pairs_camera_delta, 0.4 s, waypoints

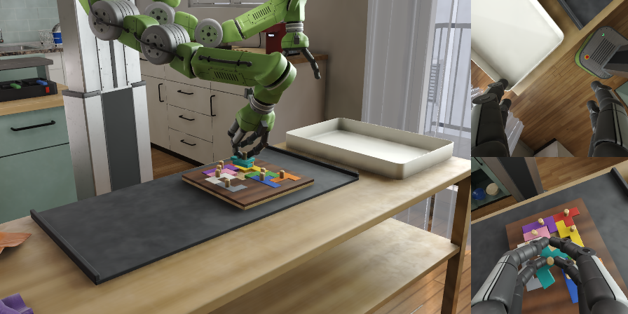R 19 -23 1242, -28 66 70, 92 -3 39, 0, tips 18 -7 146, 18 6 146, -18 13 147, -18 -12 147. L 211 -282 1653, 6 98 21, -100 4 8, 126, tips 18 74 147, 18 -74 147, -18 -74 147, -18 74 147. Base. Camera 484, -2 -95 -32

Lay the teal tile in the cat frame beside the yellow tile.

R: position x=+5 y=+0 z=+32 rotation rx=+1.7 ry=+11.9 rz=+5.0 thumb thumb_x=+0 thumb_y=+2 thumb_z=-1 index index_x=+0 index_y=-4 index_z=-2 middle middle_x=+0 middle_y=-6 middle_z=-2 ring ring_x=+0 ring_y=+6 ring_z=-2 | L: position x=-1 y=-1 z=+0 rotation rx=+0.0 ry=+0.0 rz=-0.1 | base forward=+0 left=+0 turn_left=+0.0
